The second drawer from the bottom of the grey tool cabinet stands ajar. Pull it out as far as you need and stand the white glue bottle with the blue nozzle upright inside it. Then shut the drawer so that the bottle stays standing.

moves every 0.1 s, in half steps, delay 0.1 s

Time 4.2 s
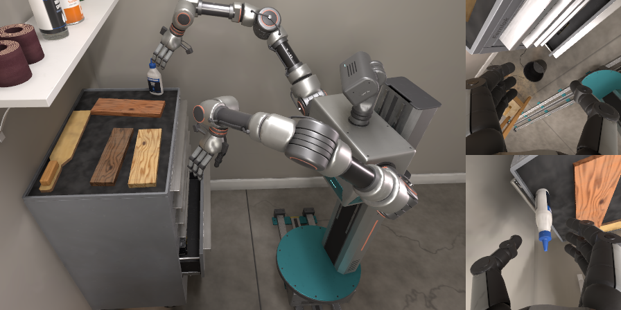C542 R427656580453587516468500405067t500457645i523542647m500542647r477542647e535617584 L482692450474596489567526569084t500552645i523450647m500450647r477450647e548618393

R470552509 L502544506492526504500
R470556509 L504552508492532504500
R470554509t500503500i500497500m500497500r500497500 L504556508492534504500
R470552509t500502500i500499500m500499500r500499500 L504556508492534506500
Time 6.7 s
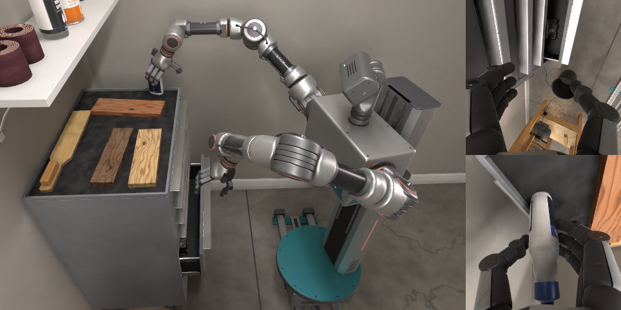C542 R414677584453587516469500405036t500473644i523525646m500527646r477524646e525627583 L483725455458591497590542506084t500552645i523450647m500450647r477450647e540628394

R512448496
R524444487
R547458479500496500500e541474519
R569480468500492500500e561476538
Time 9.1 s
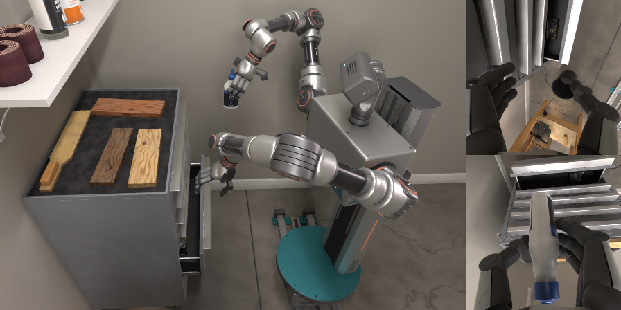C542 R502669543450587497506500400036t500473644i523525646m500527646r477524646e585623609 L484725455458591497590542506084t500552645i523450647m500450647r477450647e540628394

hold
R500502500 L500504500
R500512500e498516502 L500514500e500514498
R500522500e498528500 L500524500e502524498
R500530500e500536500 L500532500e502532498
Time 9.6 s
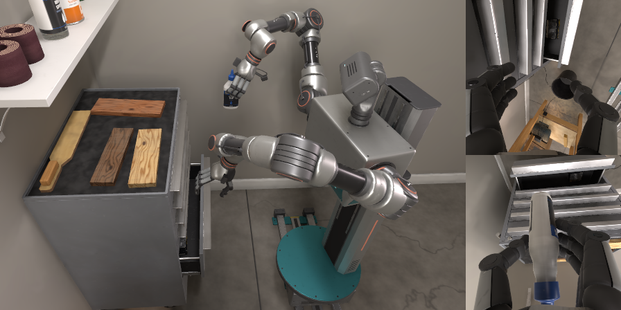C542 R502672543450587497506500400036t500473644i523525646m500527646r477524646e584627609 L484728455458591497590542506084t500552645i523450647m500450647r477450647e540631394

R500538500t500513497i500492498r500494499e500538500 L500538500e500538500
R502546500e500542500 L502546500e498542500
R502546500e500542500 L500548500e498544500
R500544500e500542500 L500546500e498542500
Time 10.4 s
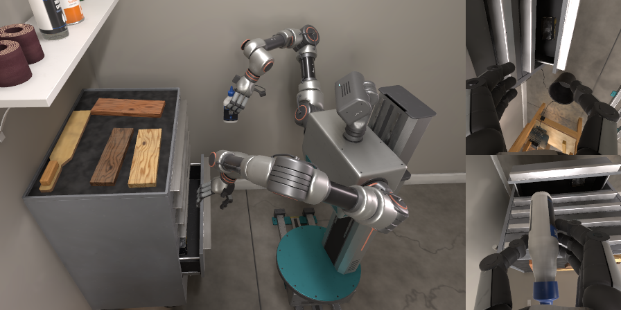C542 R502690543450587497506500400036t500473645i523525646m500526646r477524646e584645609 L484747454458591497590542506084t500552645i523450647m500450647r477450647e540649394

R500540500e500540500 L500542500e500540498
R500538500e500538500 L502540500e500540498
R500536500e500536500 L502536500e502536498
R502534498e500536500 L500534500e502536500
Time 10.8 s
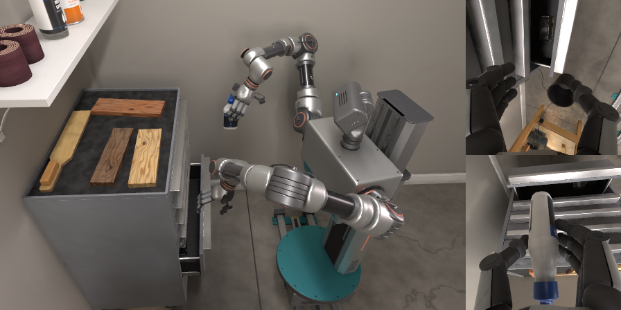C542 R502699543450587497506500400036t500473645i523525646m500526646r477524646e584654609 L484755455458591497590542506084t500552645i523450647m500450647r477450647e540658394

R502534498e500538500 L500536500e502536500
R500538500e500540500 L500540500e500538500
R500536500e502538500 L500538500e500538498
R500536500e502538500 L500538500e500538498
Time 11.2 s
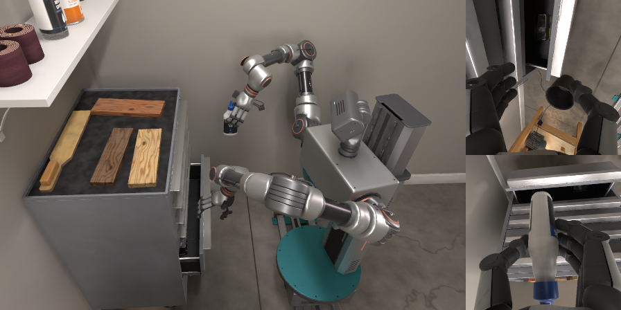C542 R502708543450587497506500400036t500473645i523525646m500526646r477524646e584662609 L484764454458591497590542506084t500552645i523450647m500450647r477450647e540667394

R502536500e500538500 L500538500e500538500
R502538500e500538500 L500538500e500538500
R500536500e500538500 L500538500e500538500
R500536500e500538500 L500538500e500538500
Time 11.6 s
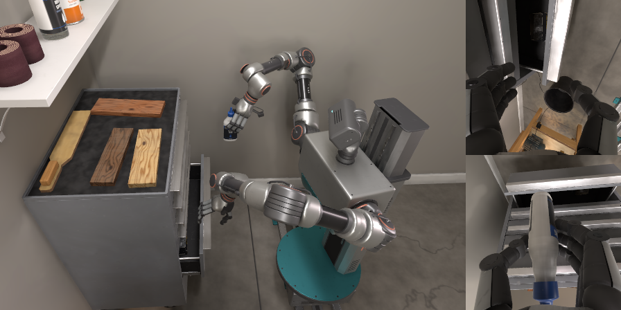C542 R502716543450587497506500400036t500473645i523525646m500526646r477524646e584671609 L484773455458591497590542506084t500552645i523450647m500450647r477450647e540675394

R500536500e502538500 L500536500e502536500
R500538500e502538498 L500538500e502538498
R502536500e500540500 L500540500e500540498
R502532500e500538500 L500536500e502536498
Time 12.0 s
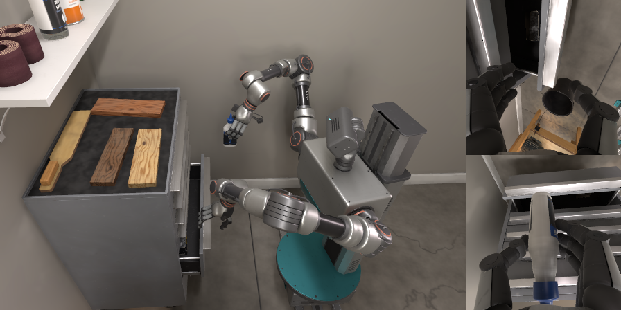C542 R502725543450587497506500400036t500473645i523525646m500526646r477524646e584680609 L484781455458591497590542506084t500552645i523450647m500450647r477450647e540684394

R500524500e502534498 L500526500e504532496
R500514500e502524496 L502516500e504522496
R500506500 Le502508498
hold
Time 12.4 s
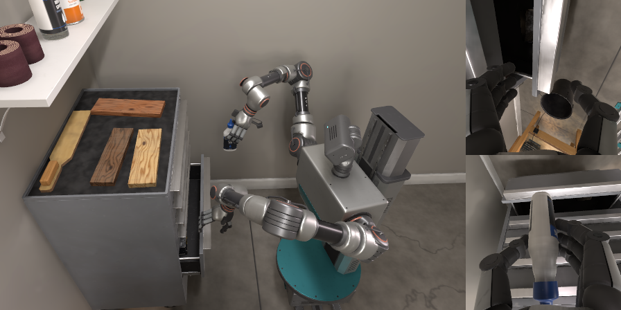C542 R502730543450587497506500400036t500473645i523525646m500526646r477524646e584685609 L484786455458591497590542506084t500552645i523450647m500450647r477450647e541689394

hold
hold
hold
R500504498 L492514498
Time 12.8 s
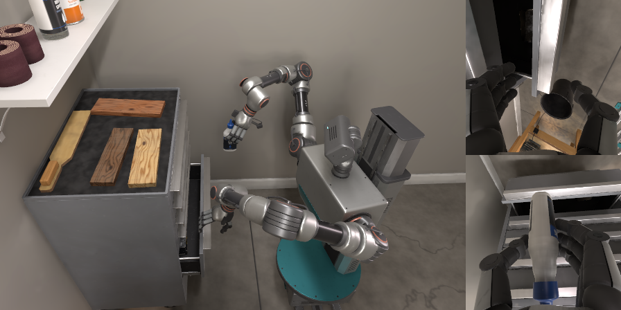C542 R502730543450587497506500400036t500473645i523525646m500526646r477524646e584685609 L484786455458591497590542506084t500552645i523450647m500450647r477450647e540689394

R498510498 L482530496
R496518498 L472548495
R496522500 L470558495500502500500
R494526500 L478564497
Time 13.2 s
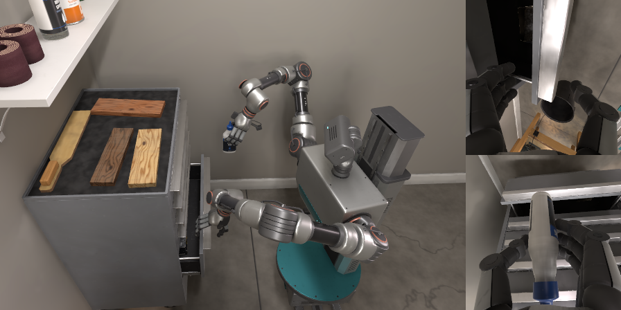C542 R501734543450587497506500400036t500473645i523525646m500526646r477524646e583685609 L478798454458591497591542505084t500552645i523450647m500450647r477450647e536697395

R492530498 L488566498e478554499
R490536498 L496560500e480554497
R490540498 L502552500e486544494
R492542498 L516532502e492530490
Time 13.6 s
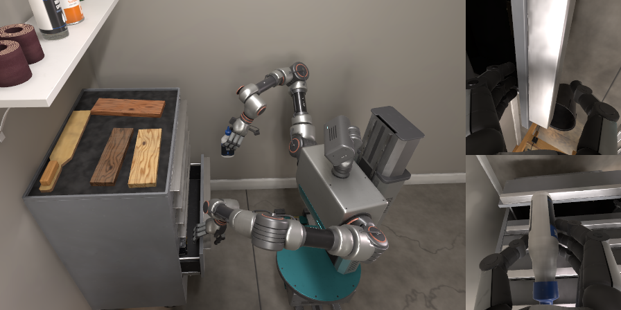C542 R499743543450587497506500400036t500473645i523525646m500526646r477524646e580686610 L477810454458591497591542505084t500552645i523450647m500450647r477450647e532708395

R490542498 L530514501
R490544498 L540506501
R490544498 L554502505
R490544498 L574500506
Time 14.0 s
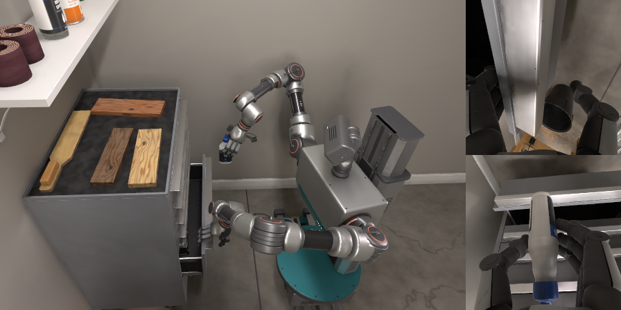C542 R496753543450587497506500400036t500473645i523525646m500526646r477524646e575688610 L487811454458591497591542505087t500552645i523447646m500447646r477447646e532707394

R490544498 L588500506i500503500
R490542498 L596502505m500503500r500503500
R492536498 L598500505i500504500m500504500
R492532498 L598500507i500504501r500504501e509472526
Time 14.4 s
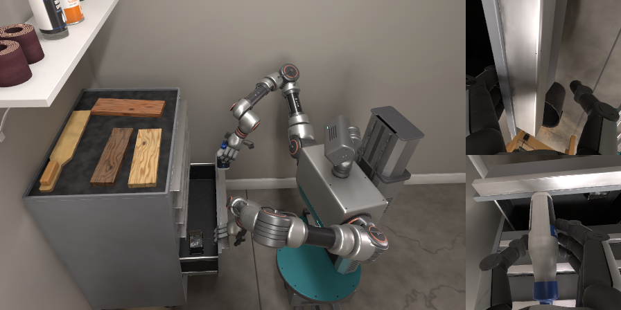C542 R494763542450587497506500400036t500473645i523525646m500526646r477524646e569689610 L507811455458591498590542505085t500552645i523448646m500449646r477448646e534701396

R492528498 L596500507e507476530
R494524498 L588500506m500503501e505484528
R496518498 L578502504m500503501r500503500e503490526
R498512500 L558502502i500503500e501496522
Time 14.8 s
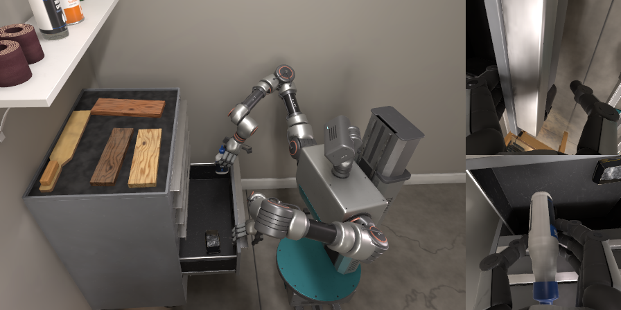C542 R492768542450587497506500400036t500473645i523525646m500526646r477524646e564691610 L523811456458591498590542505084t500552645i523449647m500450647r477450647e536697402

R498508500 L540502501
L520502501r500501500
R500500500 Li500501500m500501500r500499500
hold
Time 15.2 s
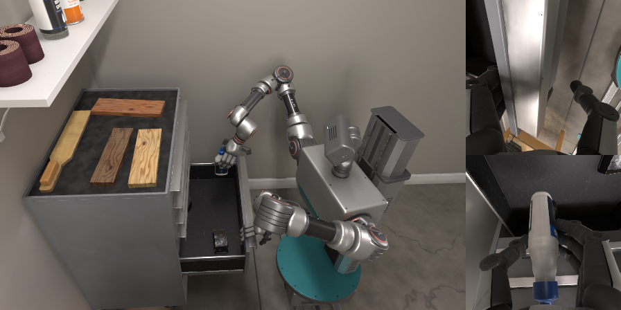C542 R492769542450587497506500400036t500473645i523525646m500526646r477524646e563691610 L528811457458591498591542505084t500552645i523451647m500451647r477450647e535697404

hold
R486506508 L500482500m500501500
R470512517 L500462500i500500501m500501500
R455520527 L502452500i500499500m500499500
R439530538 L508454500
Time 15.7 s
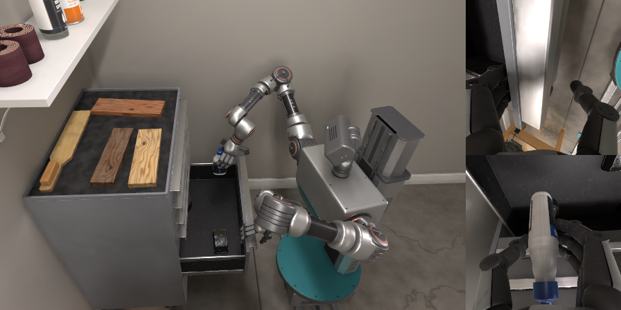C542 R487771545450587497506500400036t500473645i523525646m500526646r477524646e561694611 L529806457458591497591542505083t500552645i523451647m500451647r477450647e538692402

R431542542 L526470501500500504500
R433556542e466542507 L544490503500500508500i500499500m500499500
R443570534e462548505 L546500503
R457582525e462556507 L536502503500500504500t500497500i500502500m500502500r500503500
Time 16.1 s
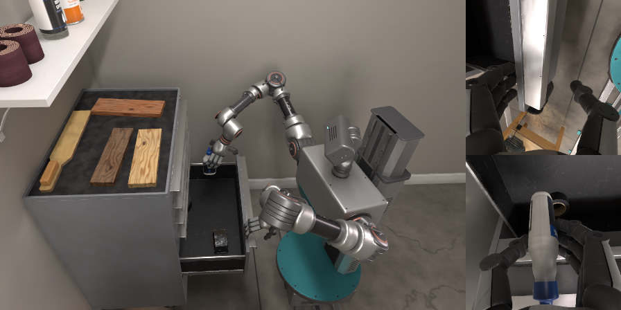C542 R473783554451587497506500400036t500473645i523525646m500526646r477524646e554704613 L535800457455589498589545505084t500552645i523450647m500450647r477450647e540689405

R472592515e464560505 L518500502500500504500t500492500i500508500m500508500r500508500
R486598504e466562503 L502500502t500488500i500511500m500511500r500512500
R494600500e466560499 L496500498498500502500i500512500m500512500r500512500
R496598498e462542491 L494500498i500512500m500512500r500512500
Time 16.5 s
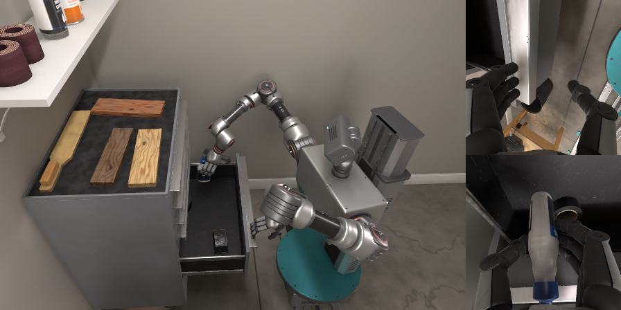C542 R467804557451587497506500400036t500473645i523524646m500526646r477524646e546718613 L538800457453588498588547505068t500544646i523458647m500458647r477459647e540688408

R498588500e457522481 L494500500500500502500t500495500i500512500m500512500r500512500
R498574498e457510477 L492500500t500492500i500512500m500512500r500512500
R500554496e465508481 L492500498500500504500t500488500i500505500m500506500r500505500
R500536496e476506487 L494500498t500488500i500506500m500506500r500505500
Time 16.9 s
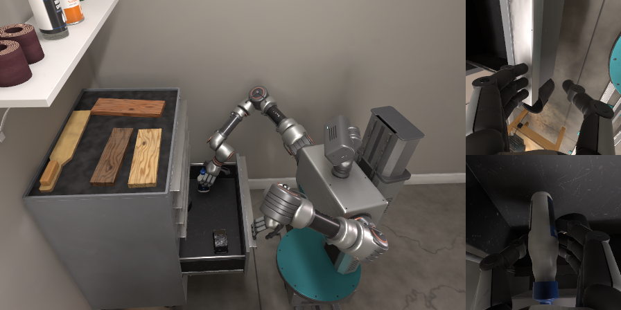C542 R466823557450587497506500400036t500473645i523524646m500526646r477524646e536721609 L537800457451587497587549505047t500537646i523472647m500472647r477473647e540688409

R502524500e486506490 L494500500500500504500t500498499i500503500m500503500r500502500
R500518500t500511497i500494498m500493498r500495499 L494500500500500504500t500494498i500507499m500507499r500507499
Rt500504499i500498499m500498499r500498499 L494498500t500495500i500502500m500502500r500502500
Rt500499500i500501500m500501500r500501500 L494498500500500502500t500493498i500502499m500503499r500502499
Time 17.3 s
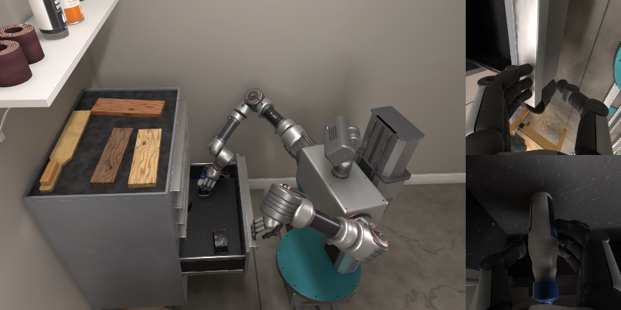C542 R466828557450587497506500400036t500473645i523525646m500527646r477524646e534722607 L535800457449586497586551505033t500529645i523477647m500478647r477477646e540688409

Rt500499500i500501500m500501500r500501500 L494500498t500493498i500503499m500502499r500502499e502494508
Rt500498500i500502500m500502500r500502500 L494498498500500502500t500499500i500499500m500499500r500499500e502494506
Rt500498500i500502500m500502500r500503500 L490494498
Rt500495500i500506500m500505500r500506500 L486494498500500502500
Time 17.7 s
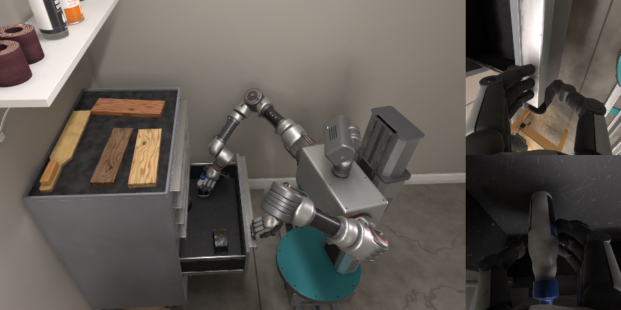C542 R466828557450587497506500400041t500470645i523527646m500529646r477527646e534722607 L534800457448585497585552505028t500524644i523478646m500478646r477478646e541687409

Rt500489500i500511500m500510500r500511500 L490496500
Rt500488500i500512500m500511500r500512500
Ri500509500
hold
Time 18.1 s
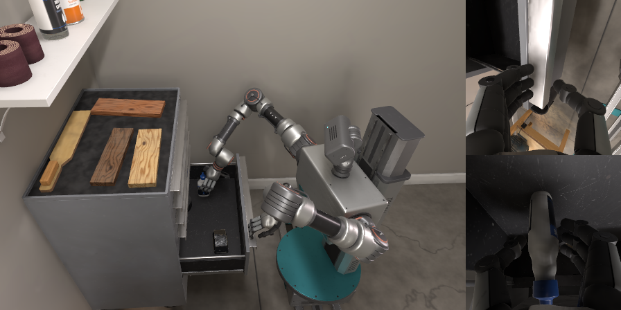C542 R466828557450587497506500400060t500461645i523538647m500539647r477537646e534722607 L532799457447585497585553505029t500525645i523477646m500478646r477477646e541687409

hold
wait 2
R500502500
hold
hold
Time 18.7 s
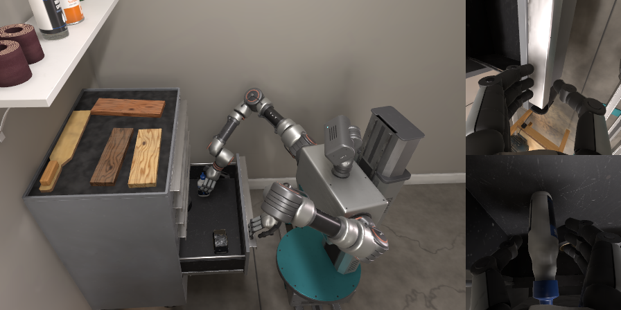C542 R466828557450587497506500400066t500458645i523540646m500541646r477540646e534722607 L532799457447585497585553505029t500525645i523477646m500478646r477477646e541687409

hold
R504484500
R508466500
R514448502
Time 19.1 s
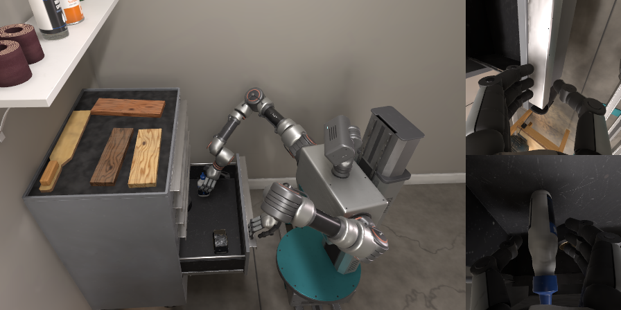C542 R467824557450587497506500400066t500458645i523540646m500541646r477540646e537722609 L532799457447585497585553505029t500525645i523477646m500478646r477477646e541687409

R518436504
R520430501e553494527
R522430497e530452505
R524426499e526420495
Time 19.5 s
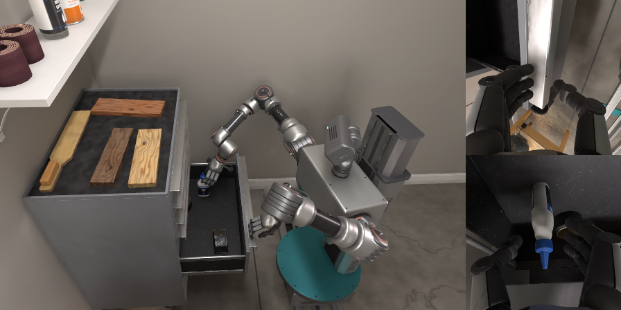C542 R472809557450587497507500400066t500458645i523540646m500541646r477540646e548719614 L532799457447585497585553505029t500525645i523477646m500478646r477477646e541687408

R530422505e532400485
R536420507e542396481
R542418505e553402479
R544426503e560416480
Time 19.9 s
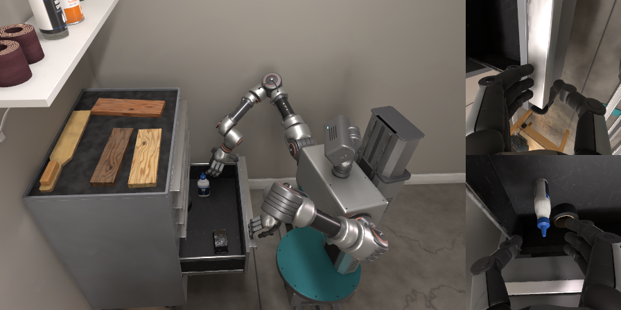C542 R480791558450586497506500400066t500458645i523540646m500541646r477540646e557697611 L532799457447585497585553505029t500525645i523477646m500478646r477477646e541687408

R542436503e560434482
R532452501e550452487
R520466501e534470491
R510482502e520484495
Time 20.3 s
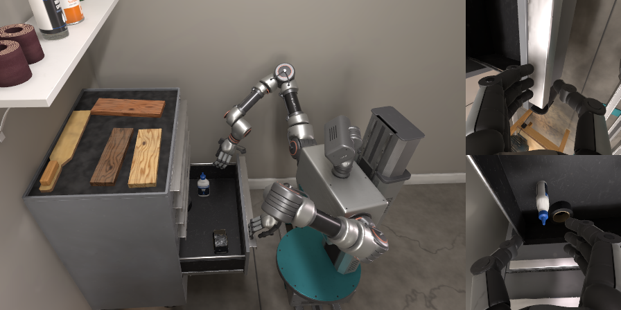C542 R487780558450587497506500400066t500458645i523540646m500541646r477540646e568686607 L532799457447585497585553505029t500525645i523477646m500478646r477477646e541687408

hold
hold
L500512500
L500522500
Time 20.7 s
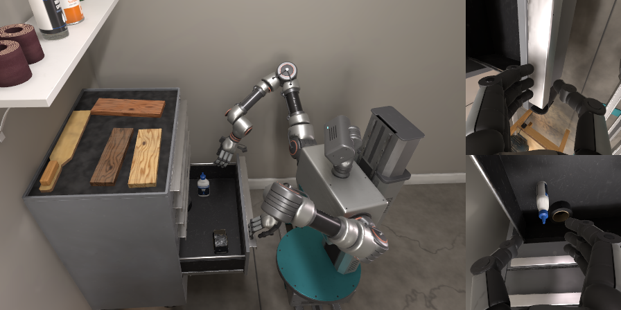C542 R488779558450587497506500400066t500458645i523540646m500541646r477540646e569685607 L532800457447585497585553505029t500525645i523477646m500478646r477477646e541688409

L496520500500500502500e488522506
L490518498500500504500e486528498
L480520497498500508500r500501501e482530496
L470520497498500512500i500501501m500501501e482534502
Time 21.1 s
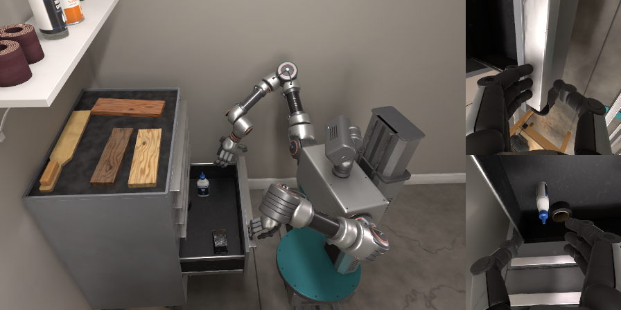C542 R488779558450587497506500400066t500458645i523540646m500541646r477540646e569685607 L530801457441580497580560505031t500525645i523476646m500476646r477476646e538692410

L460520497498500518500i500502501e480540503
L452520495499500522500m500502501r500502501e476552499
L446520495499500526500r500503501e472564493
L440520496499500530500t500498500i500501500m500501500r500501500e472574491
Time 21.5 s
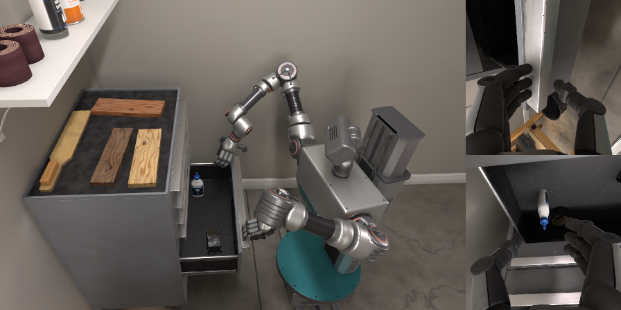C542 R488779558450587497506500400066t500458645i523540646m500541646r477540646e569685607 L521803456427569496568573504032t500525645i523475647m500475647r477475647e534701411

L438520496497500532500t500496501e474580489
L434520496497500534500m500500499e480568499
L432518494499500534500t500495500m500501500r500501500e486554506
L430516496499500534500t500494500i500501500m500501500r500501500e488558502
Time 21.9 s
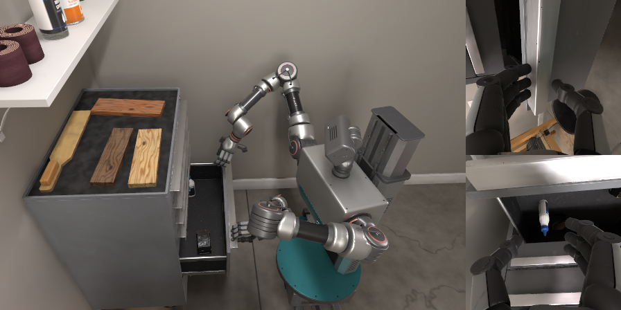C542 R488779558450587497506500400066t500458645i523540646m500541646r477540646e569685607 L508805455412546495546589503030t500521645i523473647m500473646r477473647e530715411

L432514494497500532500t500494500m500500501e490548502
L436512494497500530500t500495500m500501500r500501500
L444510495499500526500t500495500i500501500m500501500
L456508497499500520500t500497498i500503499m500503499r500503499
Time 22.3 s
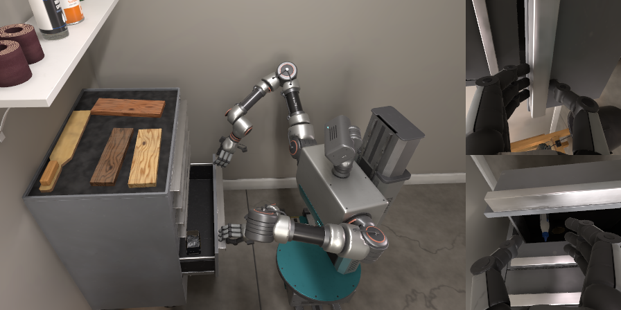C542 R488779558450587497506500400066t500458645i523540646m500541646r477540646e569685607 L494806455403524494524597502025t500515645i523472647m500472647r477472647e528724414

L464506497498500512500t500488495i500508498m500508498r500509498
L468504497500500506500t500480489i500515496m500514496r500515496
L460500497500500502500t500476485i500518495m500517495r500518495
L448500495t500481488m500516495
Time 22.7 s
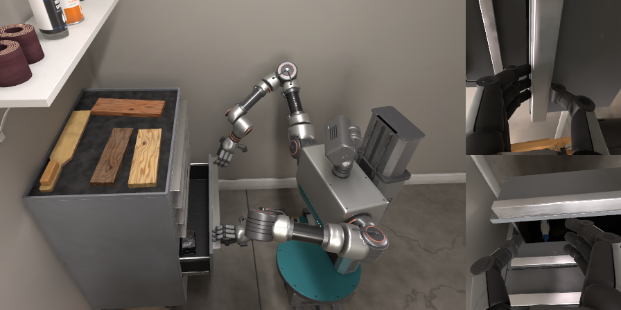C542 R488779558450587497506500400066t500458645i523540646m500541646r477540646e569685607 L485806454401516494516599501012t500506641i523477645m500476645r477477645e528725415

L438498496t500480488i500516496m500516496r500516496
L440494496e499494470
L452494495m500514497r500514497e497502466
L464494497i500513497
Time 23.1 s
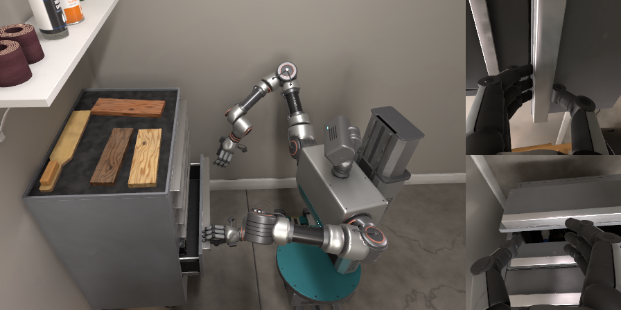C542 R487779558450587497506500400066t500458645i523540646m500541646r477540646e569685607 L474805453401516494516599501012t500508642i523479645m500479645r477479645e528726411

L462496497
L456496497
L452496497
L456496497
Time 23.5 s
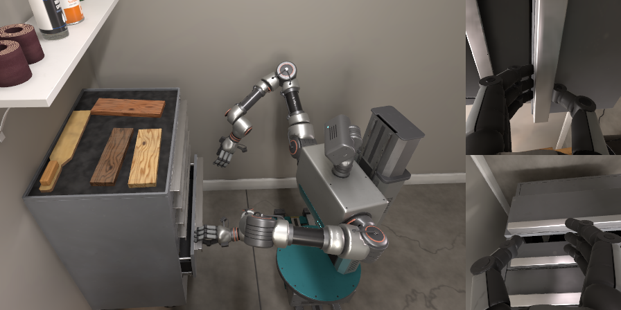C542 R487779558450587497506500400066t500458645i523540646m500541646r477540646e568684607 L465805453401515494515599501012t500509642i523479645m500479645r477479645e528726409

L468494497e502488496
L478494499e502488498
L482494498t500477486i500511497m500510497r500511497e500494498
L482496498e500494498
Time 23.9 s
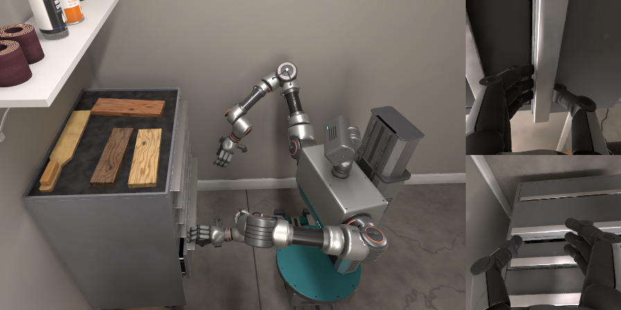C542 R487779558450587497506500400066t500458645i523540646m500541646r477540646e569685607 L460805452401515494515599501012t500509642i523480645m500480645r477480645e528726409

L482496498e500494498
L484496498e500494498
L484496498
L484496498
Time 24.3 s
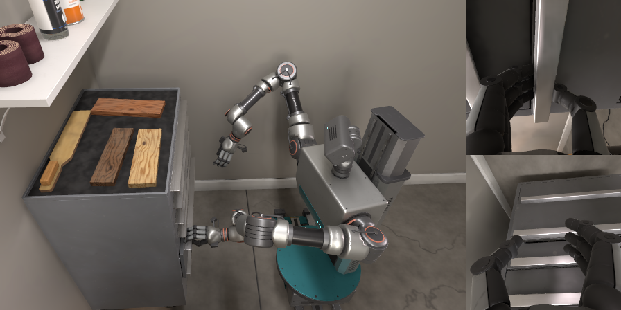C542 R487779558450587497506500400066t500458645i523540646m500541646r477540646e569685607 L456805452401515494515599501012t500509642i523480645m500480645r477480645e528726410

L484496498
L486498500t500482490i500508498m500507498r500508498
L496498500t500494497i500503499m500503499r500503499
L506498502t500501500i500499500m500499500r500499500
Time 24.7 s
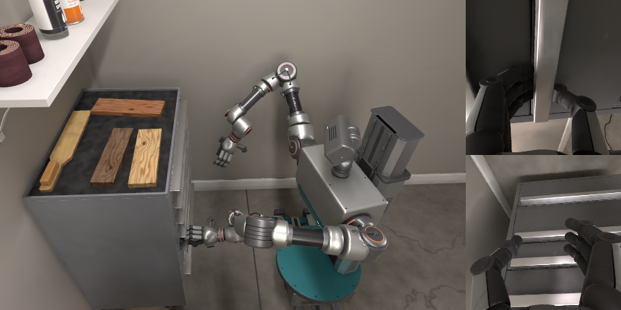C542 R487779558450587497506500400066t500458645i523540646m500541646r477540646e569685607 L453805452401515494515599501013t500510643i523480645m500479645r477480645e528727410

L508498502t500501500
L510500502t500500499i500498500m500498500r500498500
Lt500500499i500498500m500498500r500498500
L506500500t500505499i500494500m500494500r500494500
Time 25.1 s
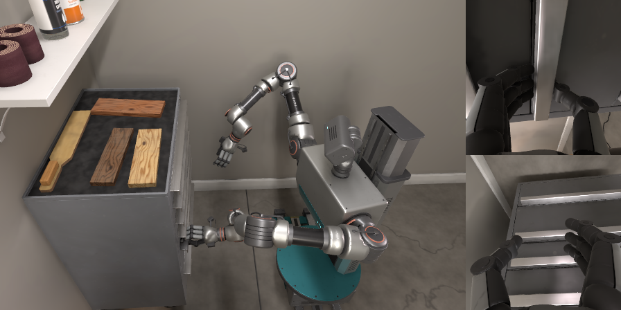C542 R487779558450587497506500400066t500458645i523540646m500541646r477540646e569685607 L454805452402517494517599501019t500514644i523477646m500477645r477477645e528726409

Lt500516501i500491501m500490501r500491501
Lt500519501i500493501m500493501
Lt500514501i500497501m500497501r500497501
Lt500506500i500501500m500501500r500501500
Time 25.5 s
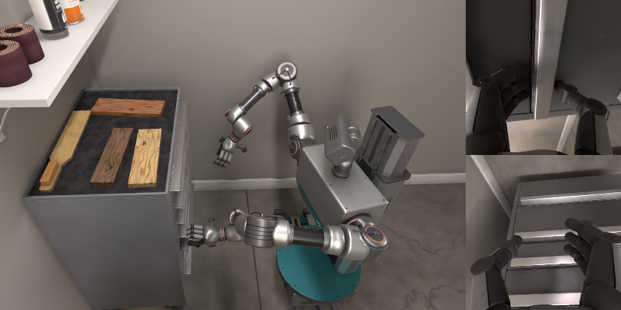C542 R488779558450587497506500400066t500458645i523540646m500541646r477540646e569685607 L455804452402518494518598501043t500530644i523470647m500469646r477469646e528726409

L508500502t500506500i500496500m500496500r500496500
L522498501t500508500i500492500m500492500r500492500
L538498503
L554496503
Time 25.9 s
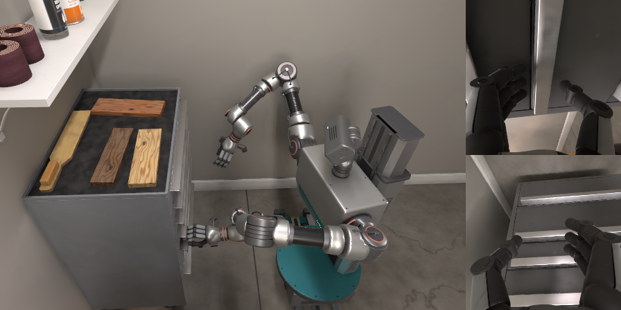C542 R488779558450587497506500400066t500458645i523540646m500541646r477540646e569685607 L460804452402518494518598501056t500537644i523464647m500464646r477464646e528724409

L564496504e500498498
L564498504e500502494
L554498505e500502500
L538498503e500502504
